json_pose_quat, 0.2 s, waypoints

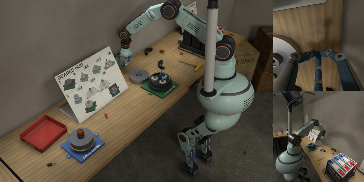R 549 265 53, 6 4 -100, 85 -52 3, 13, tips 0 -15 146, 13 7 146, -12 6 145. Base. Camera -687 1299 1133, 57 -53 -63, -69 -73 -1
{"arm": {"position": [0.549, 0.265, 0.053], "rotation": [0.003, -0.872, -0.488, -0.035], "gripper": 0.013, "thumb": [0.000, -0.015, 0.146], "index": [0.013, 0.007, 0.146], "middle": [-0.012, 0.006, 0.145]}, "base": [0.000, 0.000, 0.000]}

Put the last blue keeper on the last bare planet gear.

{"arm": {"position": [0.515, 0.262, 0.080], "rotation": [0.010, -0.865, -0.493, -0.095], "gripper": 0.000, "thumb": [0.000, -0.006, 0.142], "index": [0.000, 0.000, 0.139], "middle": [0.000, 0.001, 0.139]}}
